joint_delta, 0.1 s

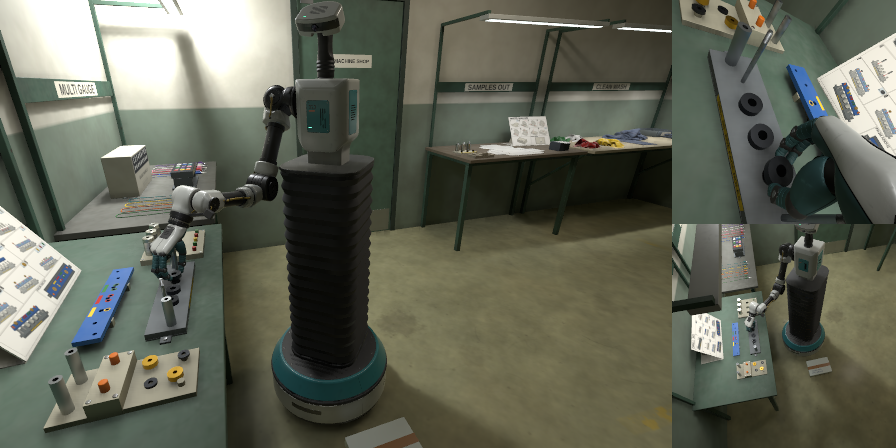R joints 22 2 80 -2 -66 7, 571 -257 51, 0 0 -100, 99 -12 0, 29, tips 14 26 124, 23 70 125, 6 70 125, -10 43 56, -22 41 51. Torso joints 460. Base. Camera 1219 489 555, -87 -32 -38, -35 94 0

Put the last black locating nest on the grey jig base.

R498500494500508500485t502532488i498487497m500481493r500500500l501499501 B500500500
